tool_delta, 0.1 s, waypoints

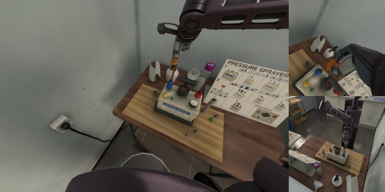R 132 241 389, 0 100 0, 26 0 97, 20, tips 12 21 104, 20 54 105, 5 53 105, -9 35 47, -18 35 43. Base. Camera 605, 0 80 60, 100 0 0

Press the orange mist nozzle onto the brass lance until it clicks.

R490504502500499500485t500509498i499495499m500496498r500501500l500500500 B500500500
